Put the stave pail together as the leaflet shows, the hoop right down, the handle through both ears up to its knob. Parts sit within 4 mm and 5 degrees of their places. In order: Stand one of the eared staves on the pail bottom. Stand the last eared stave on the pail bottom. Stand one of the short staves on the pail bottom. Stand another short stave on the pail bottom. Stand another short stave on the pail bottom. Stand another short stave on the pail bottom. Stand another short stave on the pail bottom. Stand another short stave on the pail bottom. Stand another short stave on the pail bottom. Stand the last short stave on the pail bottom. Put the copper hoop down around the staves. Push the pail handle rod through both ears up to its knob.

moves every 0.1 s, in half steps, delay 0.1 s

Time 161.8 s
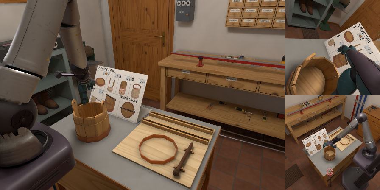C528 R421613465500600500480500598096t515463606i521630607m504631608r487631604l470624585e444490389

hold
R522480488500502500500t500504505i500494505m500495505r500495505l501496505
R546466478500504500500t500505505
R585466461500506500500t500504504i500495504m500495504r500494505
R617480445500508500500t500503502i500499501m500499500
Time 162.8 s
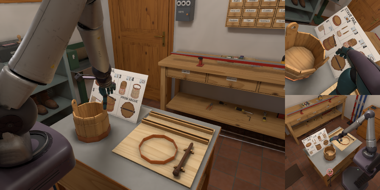C528 R453614450500600500489500599096t515474614i521620614m504623614r487624610l471620589e463491372

R649568430502518501500t500496498i500503498
R649570430502518501500i500502499
R647570429500516500500
R647570429500516500500
R646572431501516498500
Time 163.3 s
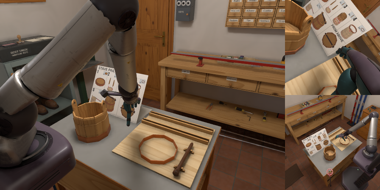C528 R482628437500600500501500600096t515470613i521623613m504623614r487624610l471620589e484504357

R642574432501514498500
R634578438501512498500
R605580448500510500500
R576578464
R542558479
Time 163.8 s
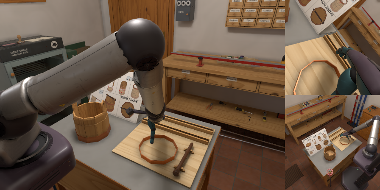C528 R508643424500600501509499600096t515470612i521623613m504623614r487624610l471620589e497522342

hold
hold
R499502498
hold
hold
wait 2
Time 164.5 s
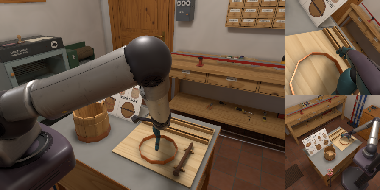C528 R512649422500600500510500599096t515470612i521623613m504623614r487624610l471620589e500529339

R496498501
hold
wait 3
R496520501500502500500
R496540501
R496560501498502499500
